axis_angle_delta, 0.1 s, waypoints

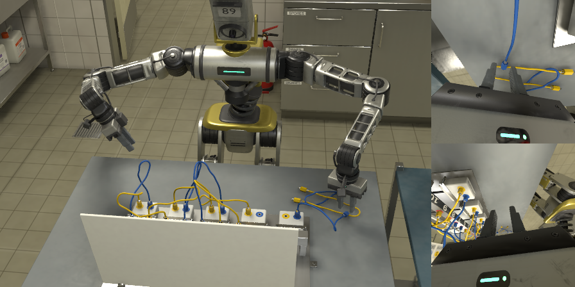R 379 -320 201, -9 47 -88, -98 -18 1, 28. L 453 401 60, -5 8 -100, -46 -89 -4, 28. Base. Camera 1820 221 1240, -81 -14 -57, -15 99 -4

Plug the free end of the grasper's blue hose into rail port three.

right position: 0.0 0.0 0.0; rotation: -0.28 -0.40 0.87 0.5
left position: -0.5 -0.5 -0.6; rotation: 0.63 -0.63 0.46 8.6
base: -0.1 0.0 0.0
